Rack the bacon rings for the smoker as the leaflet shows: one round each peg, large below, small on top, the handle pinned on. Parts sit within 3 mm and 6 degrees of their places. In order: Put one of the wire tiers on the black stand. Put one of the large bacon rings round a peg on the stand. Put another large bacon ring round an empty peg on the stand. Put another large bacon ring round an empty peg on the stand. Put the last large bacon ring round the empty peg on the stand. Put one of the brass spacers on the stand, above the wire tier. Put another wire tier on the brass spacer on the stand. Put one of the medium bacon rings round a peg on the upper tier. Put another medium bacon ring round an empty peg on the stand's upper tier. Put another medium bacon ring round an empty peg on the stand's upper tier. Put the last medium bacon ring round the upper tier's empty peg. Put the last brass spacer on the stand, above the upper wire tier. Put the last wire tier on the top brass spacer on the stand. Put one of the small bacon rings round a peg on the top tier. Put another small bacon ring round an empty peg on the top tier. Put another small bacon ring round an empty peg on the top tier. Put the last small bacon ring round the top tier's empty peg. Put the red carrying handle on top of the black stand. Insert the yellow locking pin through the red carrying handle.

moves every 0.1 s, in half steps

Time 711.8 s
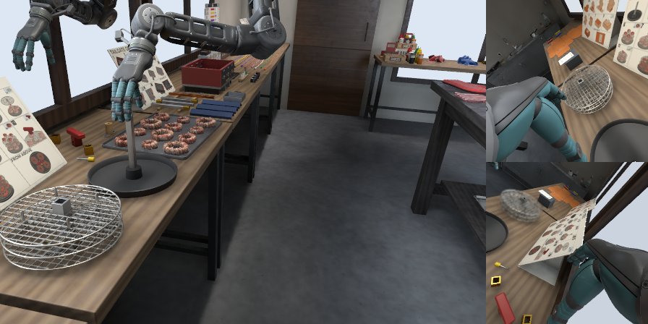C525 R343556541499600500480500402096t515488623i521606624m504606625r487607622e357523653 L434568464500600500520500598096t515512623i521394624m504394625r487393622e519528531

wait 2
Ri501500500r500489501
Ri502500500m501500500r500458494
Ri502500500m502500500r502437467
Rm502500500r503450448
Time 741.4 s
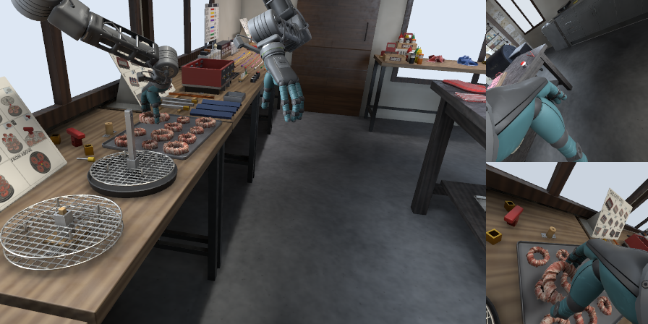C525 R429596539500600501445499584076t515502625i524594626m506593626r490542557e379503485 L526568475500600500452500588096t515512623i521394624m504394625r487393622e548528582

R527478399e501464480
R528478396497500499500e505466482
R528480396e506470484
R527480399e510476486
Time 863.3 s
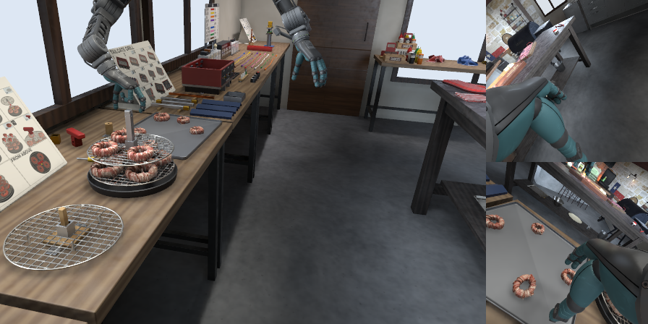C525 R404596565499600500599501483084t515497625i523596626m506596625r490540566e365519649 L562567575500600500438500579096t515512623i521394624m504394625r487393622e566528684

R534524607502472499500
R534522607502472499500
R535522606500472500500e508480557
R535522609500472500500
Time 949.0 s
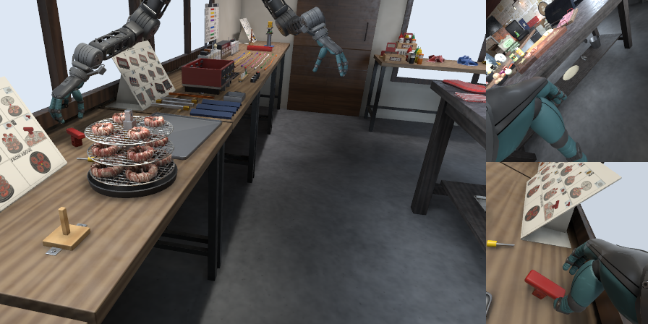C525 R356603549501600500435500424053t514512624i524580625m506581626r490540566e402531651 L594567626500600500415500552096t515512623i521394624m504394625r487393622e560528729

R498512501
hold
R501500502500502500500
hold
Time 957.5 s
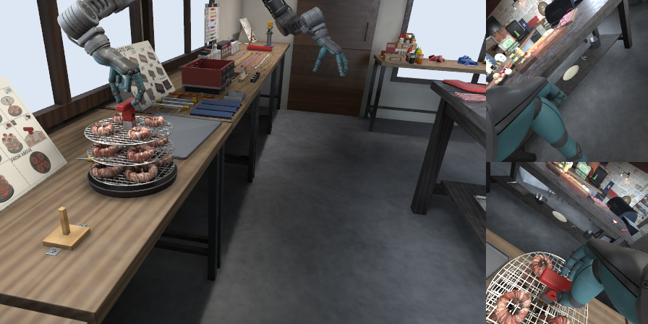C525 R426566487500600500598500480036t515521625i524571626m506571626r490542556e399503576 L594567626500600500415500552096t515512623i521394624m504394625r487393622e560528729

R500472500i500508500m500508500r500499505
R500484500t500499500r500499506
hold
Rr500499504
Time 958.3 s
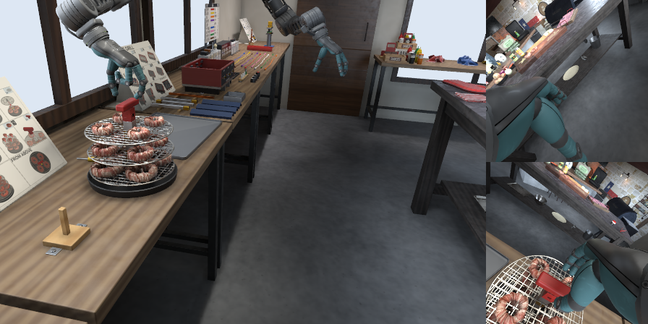C525 R426562487500600500598500480051t515514625i524580626m506578625r490540566e398502577 L594567626500600500415500552096t515512623i521394624m504394625r487393622e560528729

Rt500480500i494520500m499467467
Rt501478498i494519498m500473459
Rt501484497i495513497m501486468
hold
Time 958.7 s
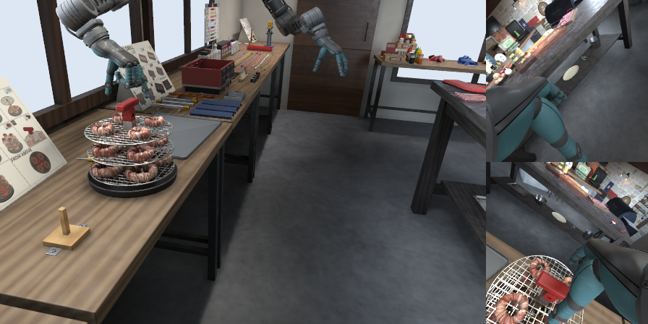C525 R426562487500600500598500480068t515491624i517603625m506544583r490540566e398502577 L594567626500600500415500552096t515512623i521394624m504394625r487393622e560528729

Rm500498493
Rm500500495
hold
hold
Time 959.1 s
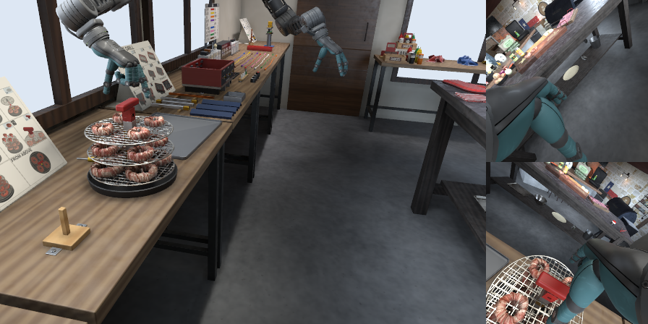C525 R426562487500600500598500480072t515488623i515606624m506543575r490540566e398502577 L594567626500600500415500552096t515512623i521394624m504394625r487393622e560528729

R489498505500508500500t500516502i500484502
R476494511500518500500t500518502i500482502
R463492520500528500500t500515501i500485501
R455488522500534500500t500511500i500489500e454508551
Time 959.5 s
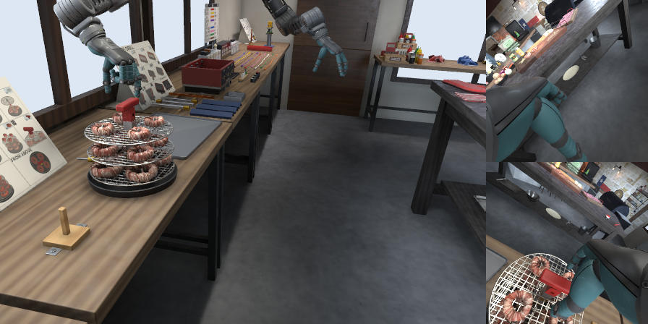C525 R422561489500600500595500469047t516504625i516589626m506543575r490540566e393503582 L594567626500600500415500552096t515512623i521394624m504394625r487393622e560528729

R450486523500536500500t499512500i499489500
R450486523500538500500t499513500i499489500
R450486523500538500500t500511500i500489500
R450488523501538502500t500508500i500494500
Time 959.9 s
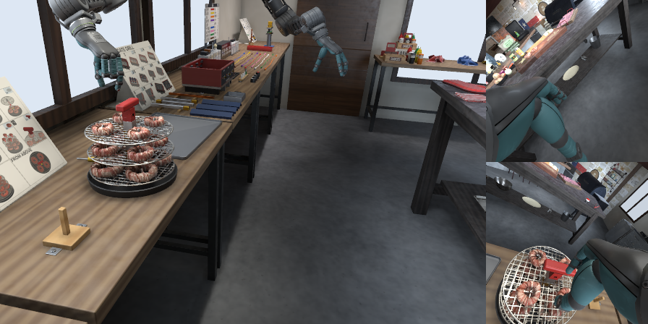C525 R412558494500600500583500445026t515518625i515575626m506543575r490540566e385505594 L594567626500600500415500552096t515512623i521394624m504394625r487393622e560528729

R450490523501536502500t500502500i500496500
R451498524500536500500t500499500i500497500
R451512524500538500500t500501500i500499500
R451528524500538500500
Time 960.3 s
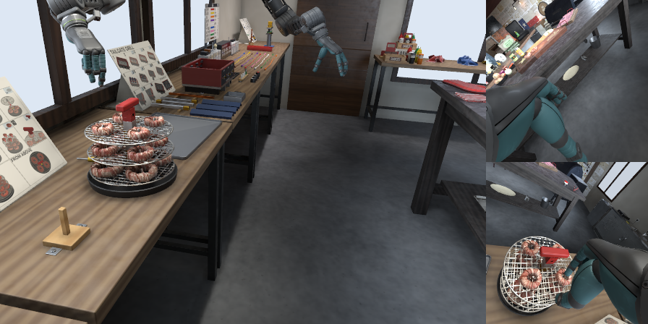C525 R401558499500600500566500425022t515520625i515571626m506543575r490540566e380506605 L594567626500600500415500552096t515512623i521394624m504394625r487393622e561528729

R453548523500538500500e493514545
R451564524500536500500e498518542
R451580524500536500500e505524537
R451590524500538500500
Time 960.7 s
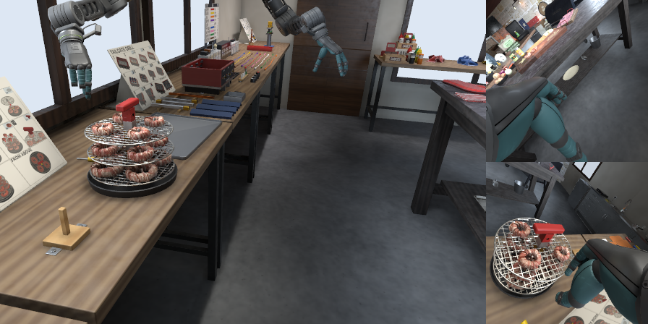C525 R391570504500600500544500410020t515522625i515572626m506543575r490540566e380510613 L594567626500600500415500552096t515512623i521394624m504394625r487393622e560528729

R453594523500538500500
R453594523501538502500
R453594523501538502500
R453594523498536501500
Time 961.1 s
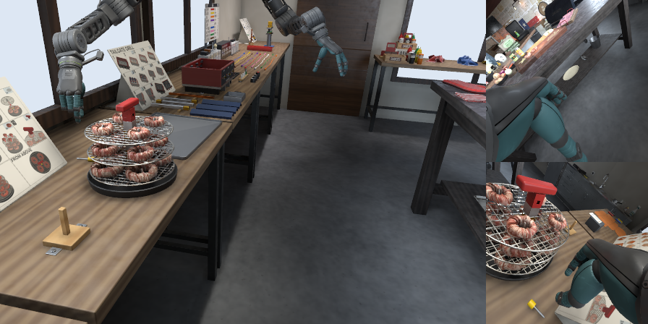C525 R381589508500600501518501402020t515522625i515572626m506543575r490540566e384517618 L594567626500600500415500552096t515512623i521394624m504394625r487393622e560528729

R456594524498534501500
R461592521501530502500
R474576512501520502500
R489556505498510501500
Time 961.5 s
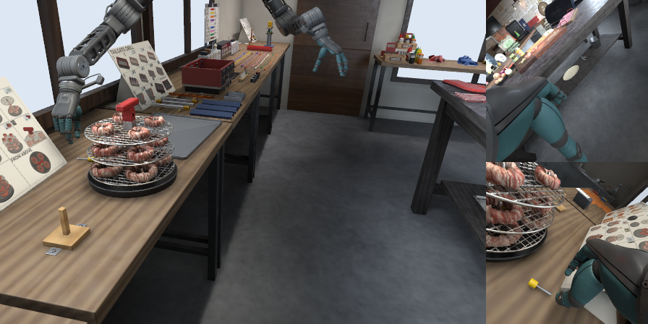C525 R374608512500600501497501400020t515522625i515572626m506543575r490540566e391523617 L594567626500600500415500552096t515512623i521394624m504394625r487393622e560528729

R497530502
hold
hold
hold
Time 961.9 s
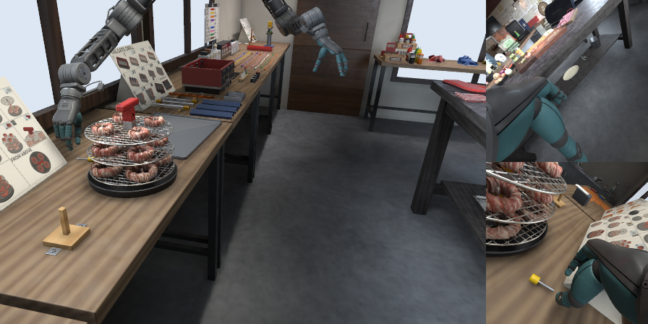C525 R373611513500600500496500400020t515522625i515572626m506543575r490540566e392525616 L594567626500600500415500552096t515512623i521394624m504394625r487393622e560528729

R521512499
R539524498
R554534498
R549538499
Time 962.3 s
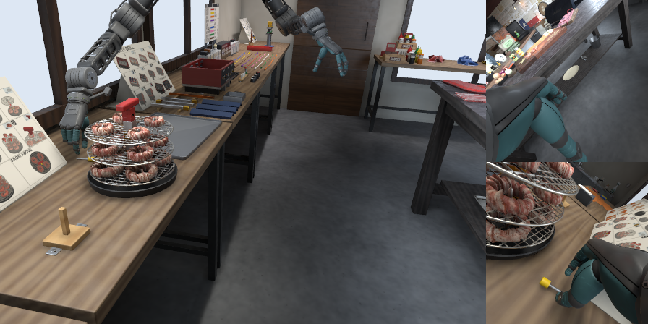C525 R380615512500600500496500400020t515522625i515572626m506543575r490540566e395527616 L594567626500600500415500552096t515512623i521394624m504394625r487393622e560528729

R536538500
R522534500
R507522500
hold
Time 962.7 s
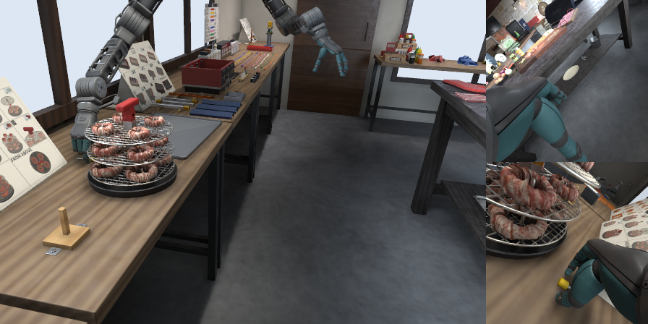C525 R385622512500600500496500400020t515522625i515572626m506543575r490540566e399530614 L594567626500600500415500552096t515512623i521394624m504394625r487393622e560528729

hold
hold
hold
R500504500
R500508500
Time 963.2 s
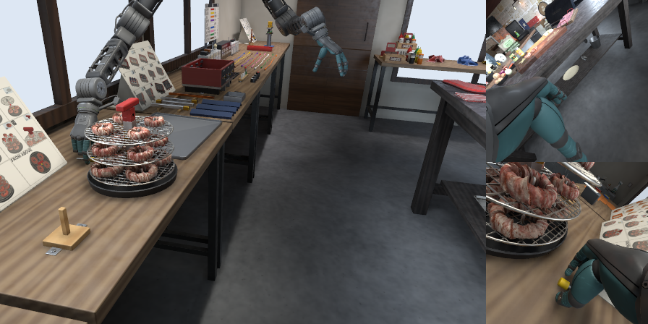C525 R385623512500600500496500400020t515522625i515572626m506543575r490540566e399530613 L594567626500600500415500552096t515512623i521394624m504394625r487393622e560528729

R500508500
R500500500
hold
hold
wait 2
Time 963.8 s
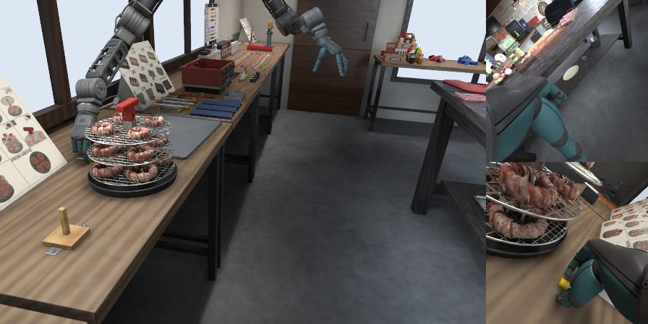C525 R385623512500600500496500400020t515522625i515572626m506543575r490540566e400530613 L594567626500600500415500552096t515512623i521394624m504394625r487393622e560528729

Ri500500499
Rt500506500i500494500
hold
Rt500506500
Rt500506500i500494500
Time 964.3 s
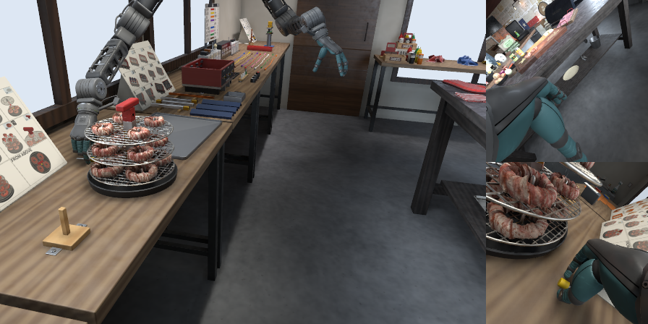C525 R385623512500600500496500400011t515528625i515566626m506543575r490540566e400530613 L594567626500600500415500552096t515512623i521394624m504394625r487393622e560528729

Rt500505500i500493500
Rt500506500i500493500
Rt500506499i501493499
Rt500504499
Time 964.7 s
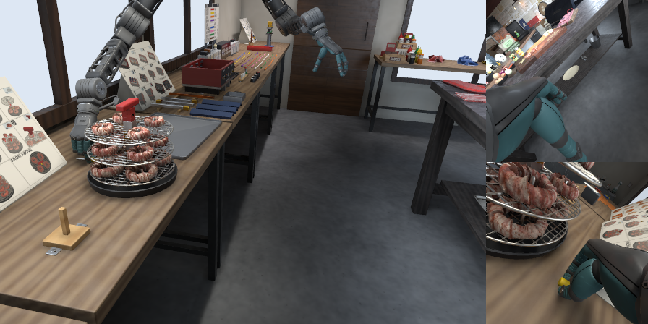C525 R385623512500600500496500400004t515533625i515561626m506543575r490540566e400530613 L594567626500600500415500552096t515512623i521394624m504394625r487393622e560528729

Rt501510497i502489496m500500497r500501498
Rt502516494i503483493r500500497
R501498502t502517494i503482493m500500497r500500497
R500480500t502518494m500500497r500500497
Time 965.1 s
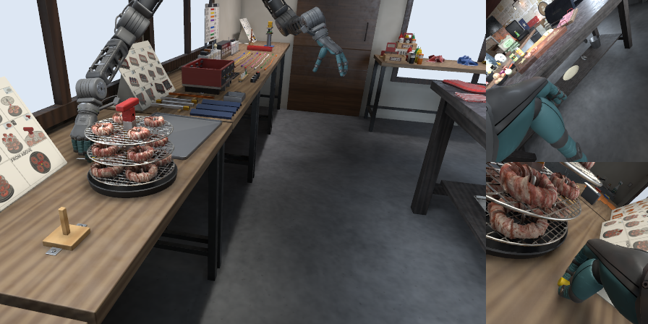C525 R385622512500600500496500400002t515534624i516559625m506544571r490540563e400530613 L594567626500600500415500552096t515512623i521394624m504394625r487393622e560528729

R501458502500498500500t502518494m500500497r500500497
R516446521500494500500m500500497r500500497
R532450546500490500500m500500497r500500497
R548472571502486499500
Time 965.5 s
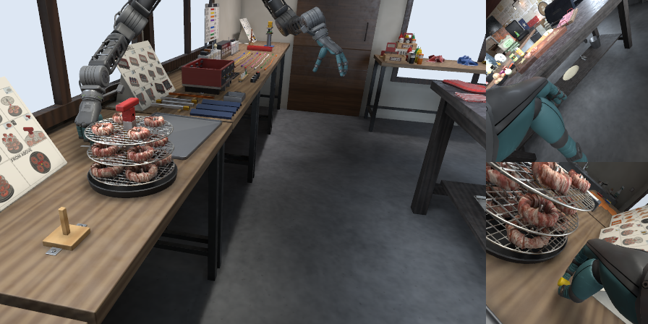C525 R389613518500600500501500400002t515534624i516559625m506544568r490540559e395529623 L594567626500600500415500552096t515512623i521394624m504394625r487393622e560528729

R558492582502482499500m500500497r500501497
R563502586502482499500
R563504586500482500500m500500497
R563504586499480498500r500501499
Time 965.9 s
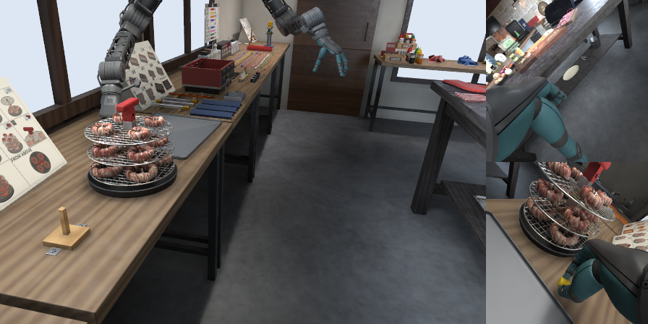C525 R402613536499600500514500401003t515534624i516559625m506544565r490541557e394528640 L594567626500600500415500552096t515512623i521394624m504394625r487393622e560528729

R561504587499480498500
R560504585502482499500m500501498r500502499
R562508584502482499500
R554520572502484499500
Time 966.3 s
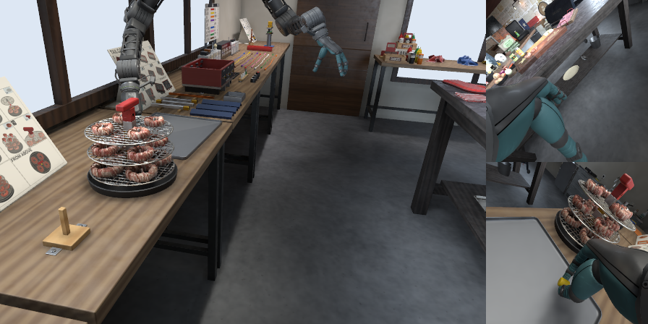C525 R414614553500600500527500404003t515534624i516559625m506545562r490543555e395525654 L594567626500600500415500552096t515512623i521394624m504394625r487393622e560528729

R540534558499488498500
R523542532499492498500
R509540513
R501524502
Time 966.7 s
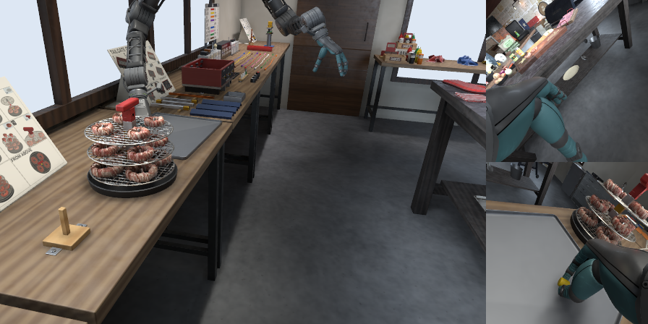C525 R418622559500600500531500405003t515534624i516559625m506545562r490543555e396525657 L594567626500600500415500552096t515512623i521394624m504394625r487393622e560528729

hold
hold
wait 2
R500502500t503518494
hold
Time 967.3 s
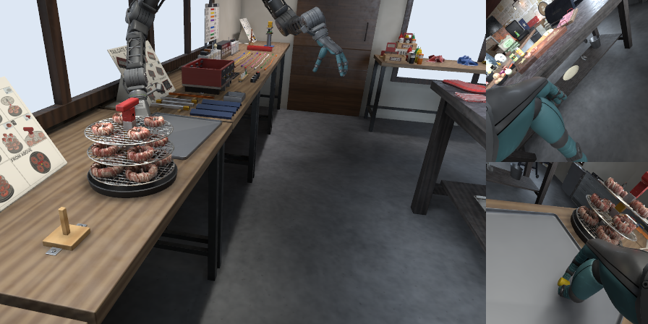C525 R418622559500600500531500405003t515534624i516559625m506545562r490543555e396525656 L594567626500600500415500552096t515512623i521394624m504394625r487393622e560528729

hold
Rt503515495i502487495
R501500502t501506499i501495499
R501498502t500499500i500501500
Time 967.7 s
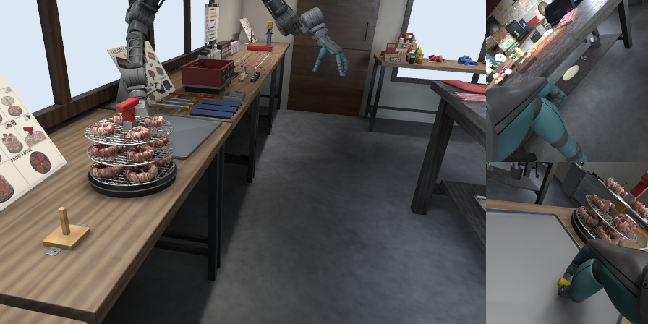C525 R418622560500600500531500405004t516533625i516560626m506545562r490543555e396525657 L594567626500600500415500552096t515512623i521394624m504394625r487393622e560528729

R500494500t500497500i500503500
R500474500t500495500i500504500
R507452500500498500500t500488499i499512499m500500502r500498504e482480512
R537448502502486499500t500490500i499511500m500499507r500499505e474476500
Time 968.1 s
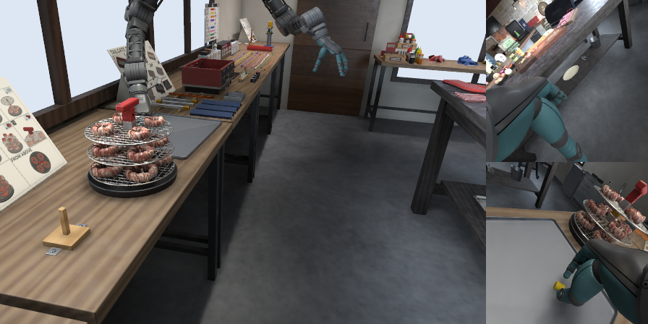C525 R420616560500600500532500405017t515525624i516568625m506545563r490542558e395523658 L594567626500600500415500552096t515512623i521394624m504394625r487393622e560528729

R572458501503474498500t500494500i499507500m500499506r500499505e476484485
R598474501502466496500m500500506r500499506
R605486504502464496500m500500506
R606492505502464496500r500499504
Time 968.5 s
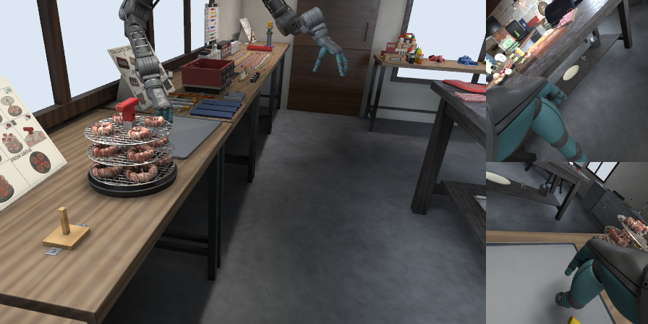C525 R439611561502600502554501416022t515521625i515572625m506544572r490541564e391522653 L594567626500600500415500552096t515512623i521394624m504394625r487393622e560528729

R608492504501464494500r500499502e487506439
R608492504504462495500e488506429
R605490504504462495500
R606490502504462495500
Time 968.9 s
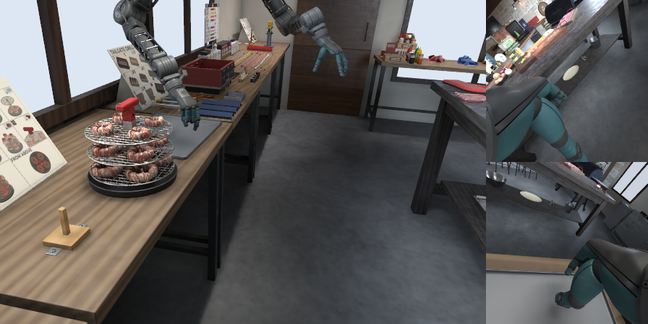C525 R461609562504600505574500433022t515521625i515572625m506544574r490540566e390524641 L594567626500600500415500552096t515512623i521394624m504394625r487393622e560528729

R606492505502464496500
R605492504503464498500
R608492504505462497500
R609490503505462497500
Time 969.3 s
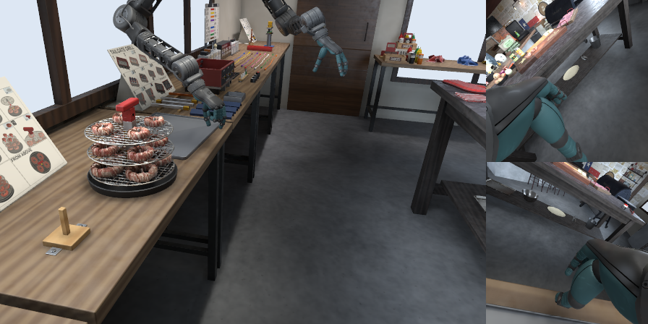C525 R483608562503600508589501455022t515521625i515572625m506544574r490540566e394528625 L594567626500600500415500552096t515512623i521394624m504394625r487393622e560528729

R608490504505464497500
R606490505503464498500e560524428
R608490504503462498500e570524431
R608490504503462498500
